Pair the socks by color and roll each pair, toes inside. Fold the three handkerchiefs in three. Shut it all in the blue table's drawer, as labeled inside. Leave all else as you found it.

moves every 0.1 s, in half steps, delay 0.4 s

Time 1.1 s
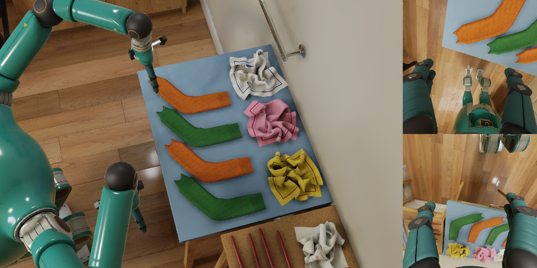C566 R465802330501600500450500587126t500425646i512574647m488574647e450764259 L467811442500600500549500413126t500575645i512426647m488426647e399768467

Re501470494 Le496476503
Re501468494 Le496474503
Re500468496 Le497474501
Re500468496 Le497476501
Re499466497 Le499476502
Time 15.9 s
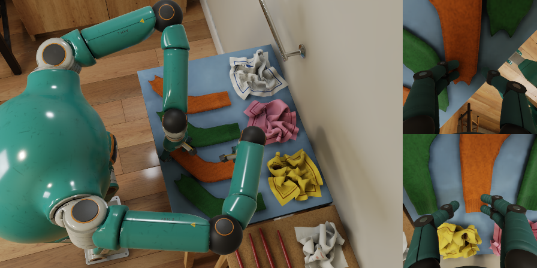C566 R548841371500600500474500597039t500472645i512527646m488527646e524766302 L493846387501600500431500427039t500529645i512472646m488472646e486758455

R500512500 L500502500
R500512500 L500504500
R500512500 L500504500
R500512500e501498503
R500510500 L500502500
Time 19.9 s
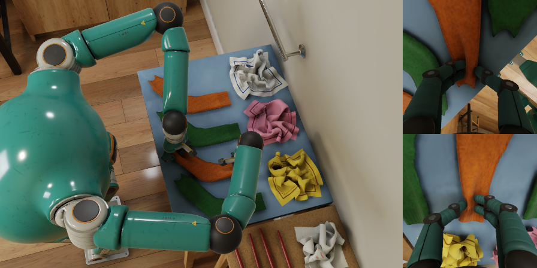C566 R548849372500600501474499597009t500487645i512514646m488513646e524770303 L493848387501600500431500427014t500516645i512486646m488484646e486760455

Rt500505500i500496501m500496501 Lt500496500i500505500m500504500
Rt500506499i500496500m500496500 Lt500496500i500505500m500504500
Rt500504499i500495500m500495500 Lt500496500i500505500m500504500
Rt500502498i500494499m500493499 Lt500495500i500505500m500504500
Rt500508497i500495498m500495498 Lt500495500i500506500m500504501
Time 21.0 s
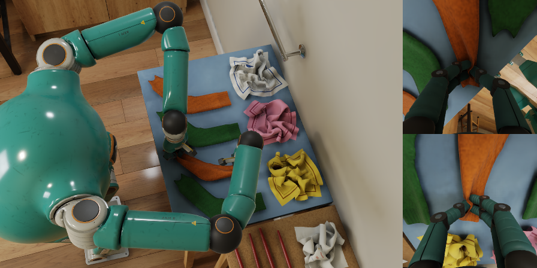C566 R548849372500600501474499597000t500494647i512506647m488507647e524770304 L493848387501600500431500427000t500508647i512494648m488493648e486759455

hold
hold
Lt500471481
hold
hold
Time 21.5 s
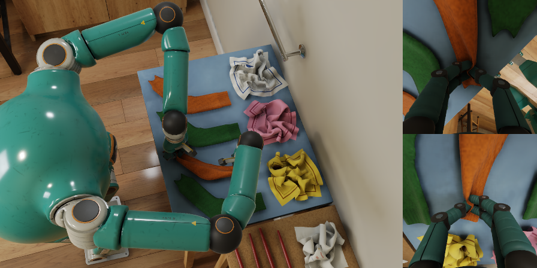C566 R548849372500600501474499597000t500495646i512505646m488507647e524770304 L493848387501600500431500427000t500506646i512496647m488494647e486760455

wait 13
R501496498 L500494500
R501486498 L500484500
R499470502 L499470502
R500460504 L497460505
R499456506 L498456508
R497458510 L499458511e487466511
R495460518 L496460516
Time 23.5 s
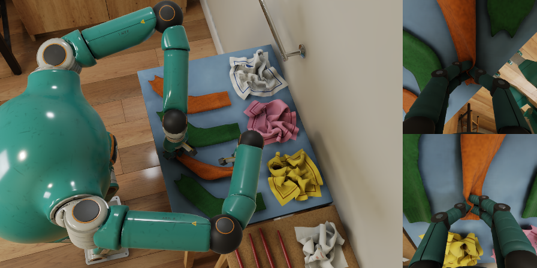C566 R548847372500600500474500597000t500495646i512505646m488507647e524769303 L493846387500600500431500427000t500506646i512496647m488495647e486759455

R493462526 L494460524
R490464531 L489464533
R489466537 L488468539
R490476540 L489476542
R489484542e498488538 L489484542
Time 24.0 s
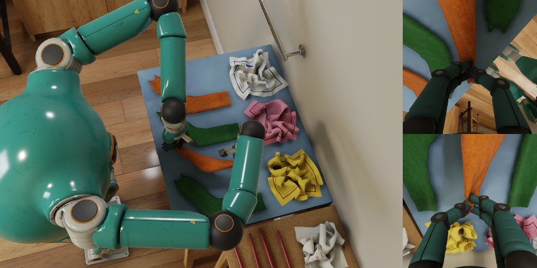C566 R547835375500600500474500597000t500495646i512505646m488507647e524764304 L492834390501600500431500427000t500506646i512496647m488495647e483751459

R489492542504500502500 L489490542
R489494542506498501500 L488494543502500501500
R488498543506500501500 L488498546
R488496546506500501500 L487498548
R487498548506500501500 L487498548e459492537
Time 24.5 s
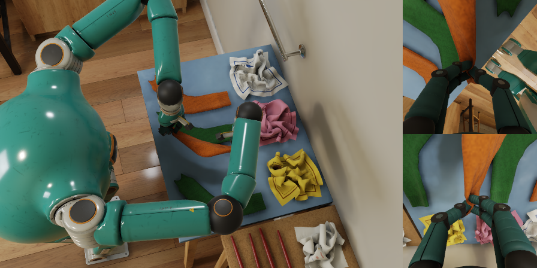C566 R544828387500600501474499597000t500495646i512505646m488507647e524760315 L489827402501600499431500427000t500506646i512496647m488495647e473746471

R486498547506500501500 L486498547
R487498545506500501500 L486498547
R487500545506500501500 L487500548
R487502545508500502500e494502531 L487502548
R489504544508500502500 L487504545
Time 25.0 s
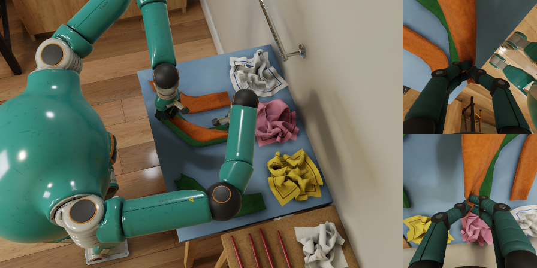C566 R541827399498600507474493596000t500495646i512505646m488507647e523762323 L485826414500600500431500427000t500506646i512496647m488495647e463745482

R488508543506500501500 L487508545502500501500
R488512543506500501500 L487512545
R491512538505500503500 L490514540
R492512532504500502500 L491512534
R494510524504500500500 L494508524
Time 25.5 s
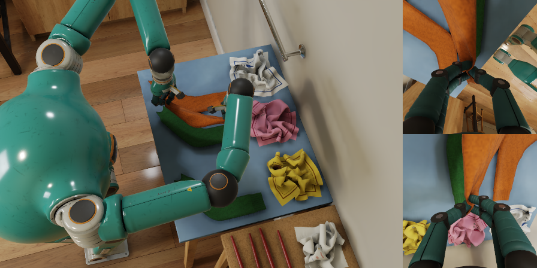C566 R537828412497599513474487596000t500495646i512505646m488507647e521764332 L482827427500600500431500427000t500506646i512496647m488495647e450746491

R496506516 L496506516
L498504508
R499502502
hold
R500500500
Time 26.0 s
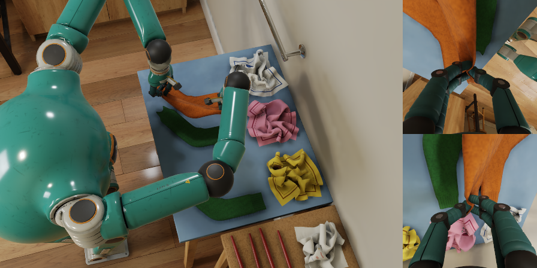C566 R535831420496598517474483595000t500495646i512505646m488507647e520767338 L480830435500600500431500427000t500506646i512496647m488495647e443748495

hold
L499500502
R498502508 L498502508
R496504516502500501500 L498504517
R492508527 L495510527
R490514535502500501500 L492514535e469500510
R489518537504500500500 L493518537
R491522534504500500500 L495520534
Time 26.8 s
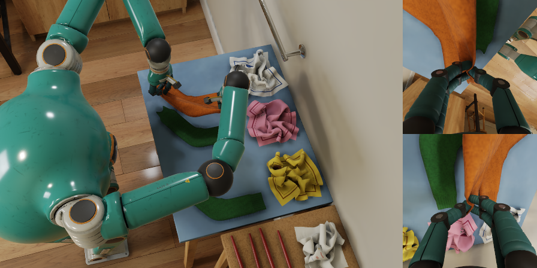C566 R535831421496598517474482595000t500495646i512505646m488507647e519768339 L480830436500600500431500428000t500506646i512496647m488495647e441749496

R493524530504500500500 L495524529
R494526528504500500500 L496526528
R494530524 L498530524
R493532521502500501500e486514522 L498534520
R496532516 L499532515
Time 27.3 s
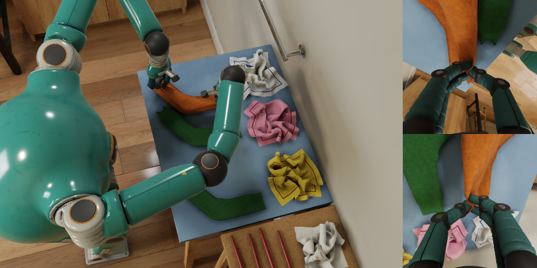C566 R532835429495598520474480594000t500495646i512505646m488507647e516771346 L478834444500600500431500427000t500506646i512496647m488495647e434750498

R498530512 L499528511
R499524506 L499522506
R498518504 L500516504
L499508502
hold
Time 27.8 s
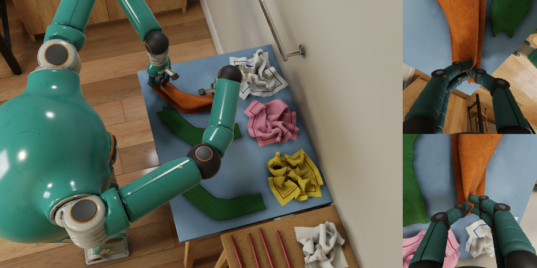C566 R531843435494597522474478594000t500495646i512505646m488507647e512776352 L478842450500600500431500427000t500506646i512496647m488495647e432753500

L500500500
hold
hold
Rt500528482i500481490m500478488 Lt500472482i500522488
Rt500517489i500490494m500488493 Lt500483489i500512493m500512493
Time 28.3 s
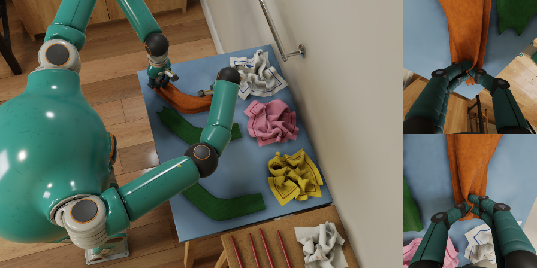C566 R530847436494597522474478594000t500495646i512505646m488507647e511778354 L478846451500600500431500427000t500506646i512496647m488495647e432754500

Rt500494497i500508499m500506498 Lt500505497i500492498m500492498
Rt500478500i500521501m500519500 Lt500521500i500480500m500479500
Rt500474501i500524502m500522501 Lt500524501i500475501m500477501
Rt500480501
Rt500492500i500507500m500507500 Lt500507500i500491500m500493500
Rt500499500
hold
L502498501
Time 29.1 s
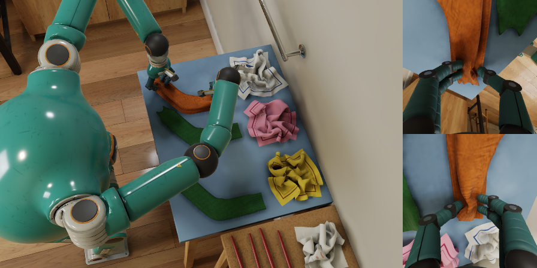C566 R530847436494597522474478594037t500472646i512527647m488526647e511778354 L478846451500600500431500427036t500528646i512474646m488474647e432754500

R499498502
hold
R500498500 L499498502
R500498500
L502498501
hold
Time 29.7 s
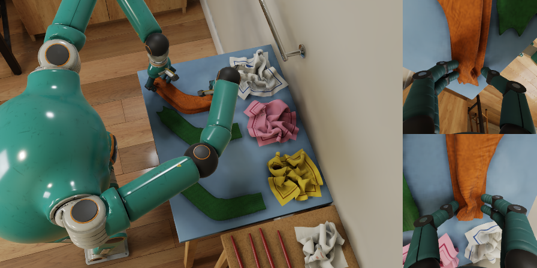C566 R530847437494597522474478594040t500471646i512528646m488528646e511778354 L478846451500600500431500427040t500529646i512472646m488472646e432754500

R500498500
hold
R500498500 L502498501
hold
R500498500
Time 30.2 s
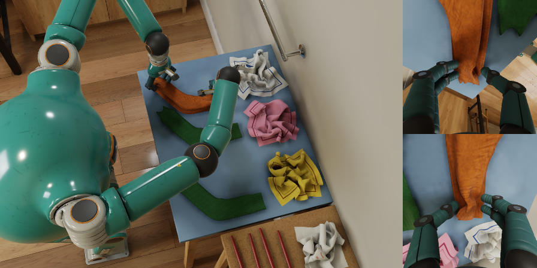C566 R530847437494597522474478594040t500471646i512528646m488528646e511778354 L478845452500600500431500427040t500529646i512472646m488472646e432754500

L499498502
hold
hold
hold
R500482500 L501482498
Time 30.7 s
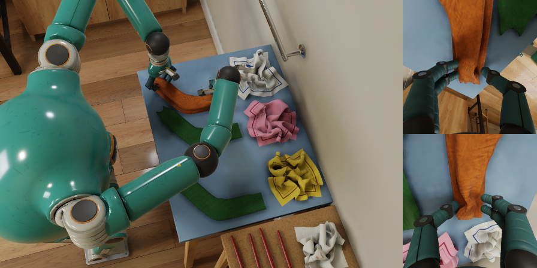C566 R530846437494597522474478594040t500471646i512528646m488528646e511778354 L478845452500600500431500427040t500529646i512472646m488472646e432754500

R501462498498500499500 L501464498
R502446492 L499448493
R504444484496500500500 L501444485
R510452469494500499500 L507452467
R514466453492500498500e521466466 L511468451e540482485
R520476431492500498500 L518478430
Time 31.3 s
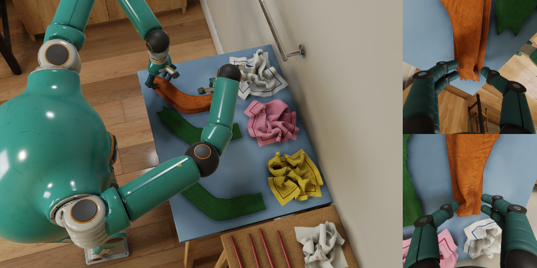C566 R530841436495598521474478594040t500471646i512528646m488528646e512774353 L478840452500600500431500427040t500529646i512472646m488472646e429751500

R524480415491500500500 L523482412
R527484405489500499500 L526486403
R527490405490500497500e523480424 L527490401e598490446
R525494409492500498500e521482425 L525494404498500499500e593488442
R525498413494500499500e514488428 L522498410e580492437
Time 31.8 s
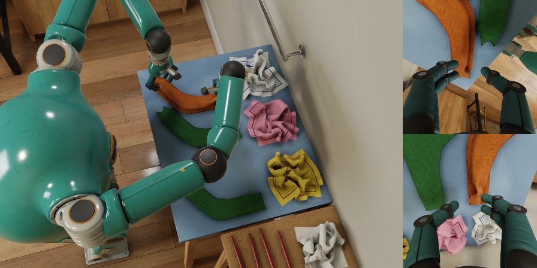C566 R533831426496599516474484595040t500471646i512528646m488528646e517767345 L480830441500600500431500427040t500529646i512472646m488472646e437748497

R525502413493500501500e511494426 L521500411
R525502413e508494427 L521502411
R525504413496500500500 L521504411
R526504411 L521504411
R526504411496500500500 L523504412
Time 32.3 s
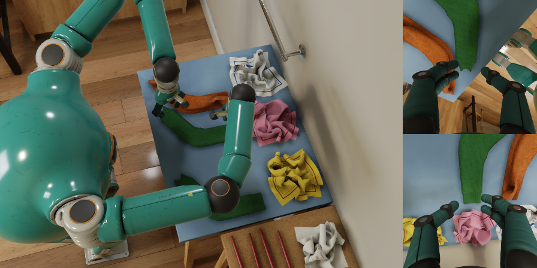C566 R541828398498600508474492596040t500471646i512528646m488528646e524762320 L487828413500600500431500427040t500529646i512472646m488472646e467745478

R525506413496500500500 L523506412
R524508415496500498500e492494436 L520508413e541508420
R525510418496500498500e488490439 L521508416e534506421
R523510421496500500500 L521510420e528508424
R521514425496500500500 L519512424497500501500
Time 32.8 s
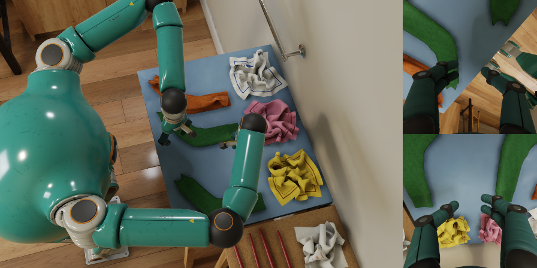C566 R547829374499600504474495596040t500471646i512528646m488528646e523762300 L493829389500600501431501427040t500529646i512472646m488472646e483748456

R519516433 L517516432
R518522437496500498500 L516522438
R516534450 L514534449
R512546461 L510546460
R510540474 L507542474
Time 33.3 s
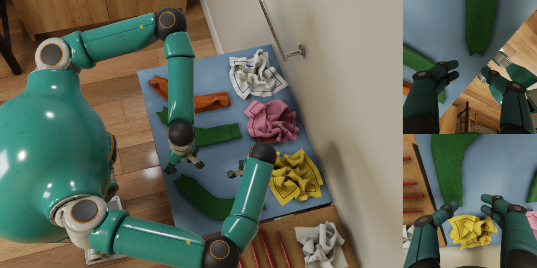C566 R553832352500600501474499596040t500471646i512528646m488528646e520761285 L499832367500600500431500427040t500529646i512472646m488472646e490751436

R504528484 L504530484
R501514494 L502514492
R499506497
L500500500
R500500500
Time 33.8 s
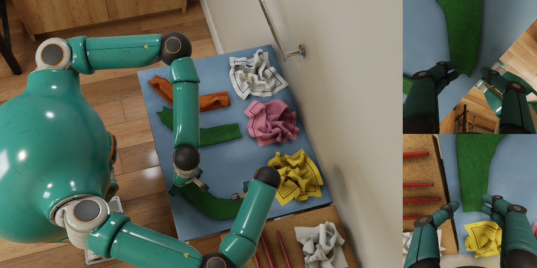C566 R557841341500600500474500596040t500471646i512528646m488528646e518765279 L502841356500600500431500427040t500529646i512472646m488472646e493759426

Rt500504500i500496500m500496500 Lt500496500i500503500m500504500
R500502500t500505500m500495500 L500502500t500495500i500504500
R501504498i500496500 L500504500i500504500m500504500
R501508498t500507498i500496499m500496499 L498508499t500497499i500501500m500501500
R501512498t500501500i500498500m500499500 L499512497t500491498i500506499m500506499
R501514498 L499512497t500498500i500501500m500501500
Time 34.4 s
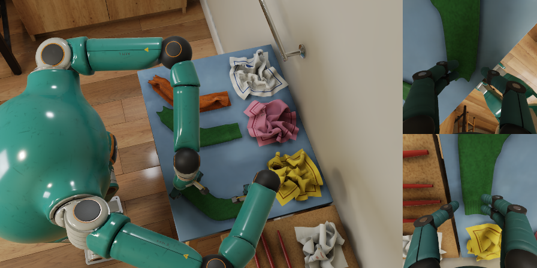C566 R557843340500600500474500596036t500473646i512526646m488526646e518765279 L502842355500600500431500427037t500527645i512473646m488474646e493759425

R502514496i500500501 L498512499t500494499i500505499m500505499
R499514497 L498512499t500504501i500499501m500499501
R499514497 L498512499
R501512498 L499510497t500505501
R502510496 L499510497
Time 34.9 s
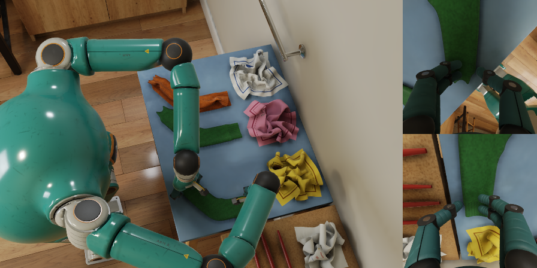C566 R557845340500600500474500596028t500477645i512523646m488523646e518767279 L502845355500600500431500427024t500520644i512478646m488478646e493761425

R501508498 L498508499
R501506498
L500502500
Lm500499500
L500502500
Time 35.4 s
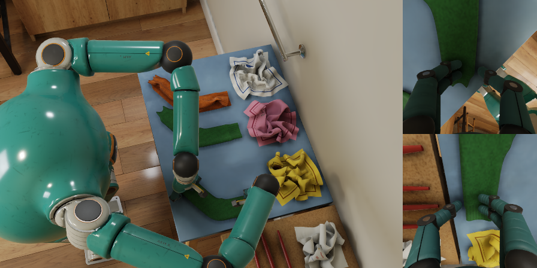C566 R557849339500600500474500596029t500476645i512523647m488523646e518768279 L501848354500600500431500427029t500524645i512477647m488478647e493763424

Ri500501500
Rt500504500i500496500m500497500 Lt500496500i500504500m500504500
Rt500505500i500495500m500496500 Lt500495500i500505500m500505500
Rt500505500m500496500 L500502500t500495500i500505500m500505500
Rt500505500i500495500m500496500 Lt500495500i500505500m500505500
Rt500505500i500496500m500496500 Lt500495500i500505500m500505500
Rt500505500i500496500m500496500 Lt500495500i500505500m500505500
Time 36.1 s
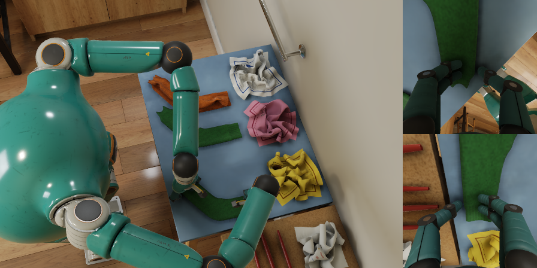C566 R557849339500600500474500596024t500479645i512520646m488521646e518769279 L501848355500600500431500427024t500521645i512480647m488480646e493763424

Rt500505500i500496500m500496500 Lt500495500i500505500m500505500
Rt500505500i500496500m500496500 Lt500495500i500505500m500504500
Rt500505500i500496501m500496501 Lt500495500i500505500m500504500
Rt500505500i500496501m500496501 Lt500495500i500505500m500504500
Rt500505500i500496500m500496500 Lt500495500i500505500m500504500
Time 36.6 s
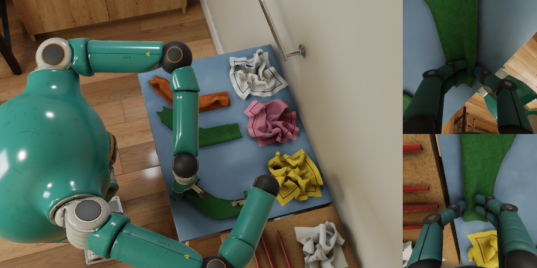C566 R557849339500600500474500596011t500487645i512514646m488515646e518769279 L501848355500600500431500427009t500514645i512487647m488487646e493763424

Rt500505500i500495500m500495500 Lt500495500i500505500m500504500
Rt500505500i500495500m500495500 Lt500495500i500505500m500504500
Rt500506500i500495500m500495500 Lt500494500i500506500m500505500
Rt500505499i500494500m500494500 Lt500498499i500506499m500506500
Rt500502498i500498499m500493499 Li500502499m500507499
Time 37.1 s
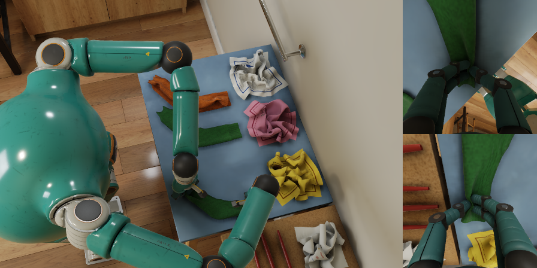C566 R557849339500600500474500596000t500493646i512509647m488510647e518769279 L501848355500600500431500427000t500507646i512493647m488492646e493763424

Rt500504498i500497499m500497499 Lt500493497i500505498m500504498
Rt500509496i500495497m500495497 Lt500489496i500507497m500505497
R499506497t500513495i500492497m500493497 Lt500486494i500509496m500507496
Rt500514494i500491496m500491496 Lt500486494
hold
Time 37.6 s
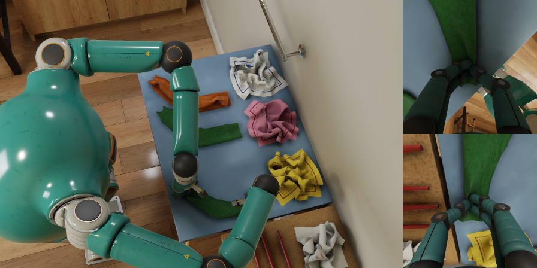C566 R557849339500600500474500596000t500493647i512508647m488507648e518768279 L501848355500600500431500427000t500507647i512494648m488495647e493763424

Lt500487494
hold
Li500510496
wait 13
R500496500 L500492500
R500484500 L499482502
R499468506e498476499 L499468506
R496458511 L499458511
R495458518 L495458518e495466518
R494464524 L494466524
R490470535 L492472535
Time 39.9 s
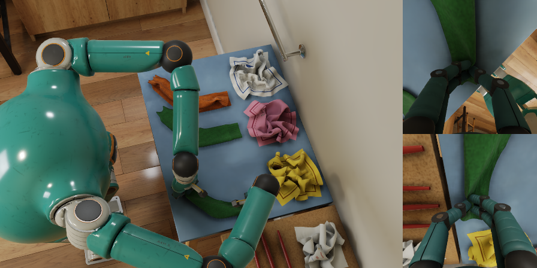C566 R557847339500600500474500596000t500495647i512507647m488507647e518768279 L501846355500600500431500427000t500506647i512494648m488494647e493762424

R487476545 L489474544
R486482551 L488480551
R485486553 L487488552
R486494551 L487496552
R487500548 L488498551
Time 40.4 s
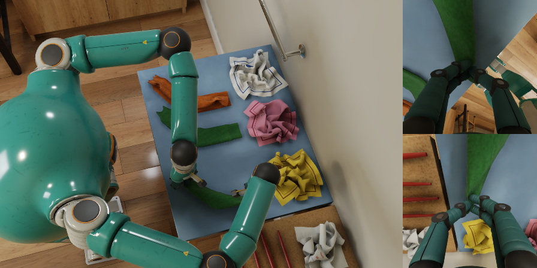C566 R555836346500600500474500596000t500495647i512507647m488507647e520762283 L499836362500600500431500427000t500506647i512494648m488494647e491753434

R487500548 L489500549
R485500549e507498541 L488500551e485490544
R484500550e506496542 L487502550e483488543
R486500551e506498544 L487500550
R486500551 L488500551
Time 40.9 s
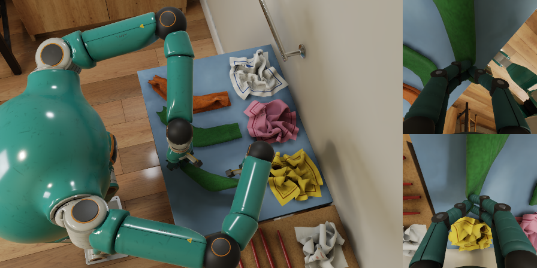C566 R551834360500600500474500596000t500495647i512507647m488507647e523763293 L496833375500600500431500427000t500506647i512494648m488494647e488751447

R487500550 L487502552
R487502550 L486502551502500501500
R487500550 L487500550
R485500549 L487500550
R487500550 L488500551
